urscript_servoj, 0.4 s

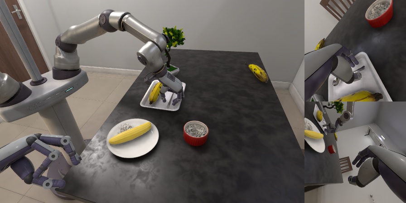R joints 15 57 43 69 62 -140, 750 -236 184, 74 35 -58, 3 84 54, 41, tips 16 23 136, 25 80 138, 6 80 138, -11 31 88. L joints 3 61 48 132 -54 -140, 685 274 31, -23 8 -97, -87 -46 17, 28, tips 16 -29 137, 24 -73 137, 6 -74 138, -11 -31 88. Camera 1052 -283 523, -52 61 -59, 79 61 -6
servoj([0.2674, 0.9905, 0.7495, 1.1971, 1.0901, -2.4443]) # right
rq_move(157) # right
set_thumb([0.016, 0.023, 0.136]) # right
set_index([0.025, 0.080, 0.138]) # right
set_middle([0.006, 0.080, 0.138]) # right
set_ring([-0.011, 0.031, 0.088]) # right
servoj([0.0527, 1.0685, 0.8411, 2.3084, -0.9479, -2.4388]) # left
rq_move(187) # left
set_thumb([0.016, -0.029, 0.137]) # left
set_index([0.024, -0.073, 0.137]) # left
set_middle([0.006, -0.074, 0.138]) # left
set_ring([-0.011, -0.031, 0.088]) # left

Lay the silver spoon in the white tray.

rq_move(158) # right
set_thumb([0.017, 0.022, 0.136]) # right
set_index([0.025, 0.079, 0.138]) # right
servoj([0.0417, 1.0451, 0.8024, 2.3378, -0.9981, -2.4851]) # left
rq_move(188) # left
set_middle([0.005, -0.074, 0.138]) # left
